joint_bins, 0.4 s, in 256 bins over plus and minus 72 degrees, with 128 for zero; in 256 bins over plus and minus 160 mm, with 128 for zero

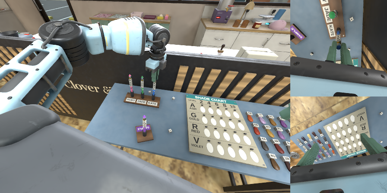R joints 130 58 -84 114 -69 107 -120, 399 -280 1180, 0 0 -100, 0 100 0, 110. L joints 119 23 -104 70 -77 84 123, 590 158 1032, 0 0 -100, 98 -22 0, 12. Torso joints 469. Base. Head 22 47. Camera 146 30 1387, 63 26 -73, 38 -92 0

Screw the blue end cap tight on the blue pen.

128 128 128 128 128 128 128 255 125 129 134 128 124 131 43 21 128 128 128 128 128 128
